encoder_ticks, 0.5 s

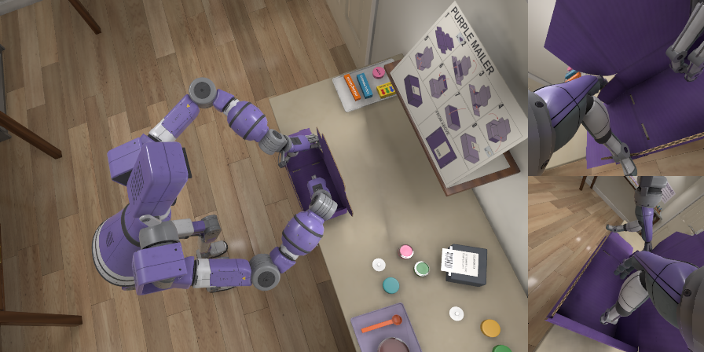R joints 95 18 -43 68 75 -85 -57, 621 -49 78, 12 -4 -99, 2 100 -4, 84, tips 15 -2 125, 24 96 126, 6 96 125, -10 40 66. L joints 132 36 -115 96 60 -60 82, 612 137 53, -6 -1 -100, -99 -15 6, 96, tips 15 37 105, 21 -130 108, 4 -130 108, -13 -131 104. Torso joints 334. Base. Camera 520 -507 1599, -4 37 -93, 95 -28 -15
3134,2253,1553,2817,2901,1083,1401,84,15,-2,125,24,96,126,6,96,125,-10,40,66,3552,2455,739,3144,2734,1365,2980,96,15,37,105,21,-130,108,4,-130,108,-13,-131,104,334,0,0,2048

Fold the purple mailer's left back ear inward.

3077,2248,1562,2779,2908,1132,1338,84,15,-2,125,24,97,126,6,96,125,-10,40,66,3550,2453,738,3143,2731,1366,2982,96,15,35,107,22,-128,110,4,-130,108,-13,-131,104,334,0,0,2048
